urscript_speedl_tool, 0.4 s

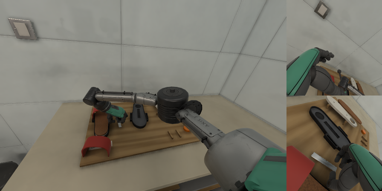R -103 441 445, 0 100 0, 92 0 38, 14, tips 17 26 107, 17 67 107, 6 44 74, -10 40 67, -21 39 60. L -384 82 244, 85 23 48, 50 -3 -87, 96, tips 15 12 123, 21 -106 124, 4 -106 125, -13 -107 122, -28 -104 102. Head -31 21. Camera 1275, 5 49 87, 100 -9 0

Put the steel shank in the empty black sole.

speedl(in_tool([0.013, 0.010, 0.010, 0.00, 0.00, 0.00]), a=5) # right
rq_move(217) # right
set_thumb([0.000, 0.000, 0.000]) # right
set_index([0.000, 0.000, 0.000]) # right
set_middle([0.000, 0.000, 0.000]) # right
set_ring([0.000, 0.000, 0.000]) # right
set_little([0.000, 0.000, 0.000]) # right
speedl(in_tool([0.000, 0.000, 0.000, 0.00, 0.00, 0.00]), a=5) # left
rq_move(0) # left
set_thumb([0.000, 0.000, 0.000]) # left
set_index([0.000, 0.000, 0.000]) # left
set_middle([0.000, 0.000, 0.000]) # left
set_ring([0.000, 0.000, 0.000]) # left
set_little([0.000, 0.000, 0.000]) # left
set_head([0.00, 0.00])
